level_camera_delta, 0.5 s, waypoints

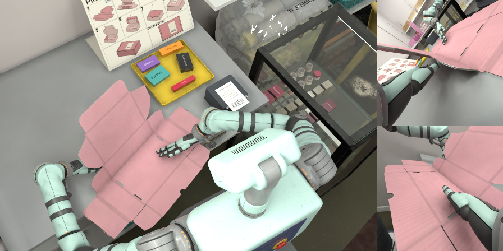R 82 1492 684, -1 89 -46, -99 4 9, 25, tips 46 87 62, 22 118 84, 5 131 83. L -255 1471 619, 4 99 15, -70 14 -70, 31, tips 52 -81 68, 23 -120 82, 4 -129 86. Base. Camera 2340, 6 87 48, 100 -7 0

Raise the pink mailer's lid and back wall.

R501508497498499493485t501500501i500502497m488484515 L511441383477457502494t493494495i500500500m500501500 B500500500
